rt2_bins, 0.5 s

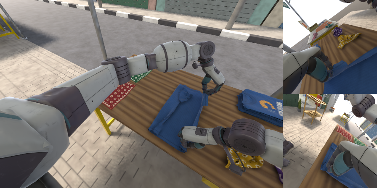R 455 -59 855, 0 0 -100, 6 100 0, 0, tips 16 48 153, 26 58 153, 6 65 155. L 795 -73 928, 1 0 -100, 6 100 0, 0, tips 23 -53 151, 31 -71 155, 6 -64 152. Base. Head 30 48. Camera 194 39 1417, 58 34 -74, 50 -87 0

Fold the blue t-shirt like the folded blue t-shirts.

0 129 141 127 128 128 128 255 128 128 128 128 128 128 128 128 128 130 174 119 128 128 128 255 128 128 128 128 128 128 128 128 128 128 128 128 128 128
